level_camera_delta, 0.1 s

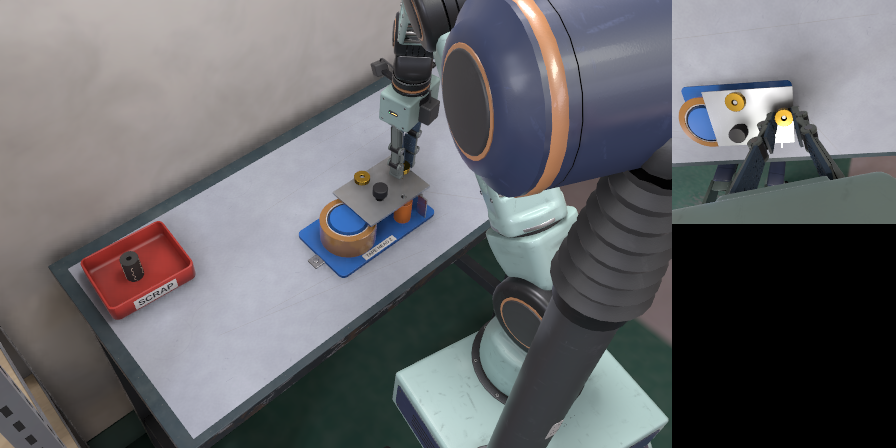R 120 904 896, 0 100 0, 62 0 79, 27. Base. Camera 997, 0 77 64, 100 0 0

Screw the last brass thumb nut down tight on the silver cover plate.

R499500500500524500510 B500500500
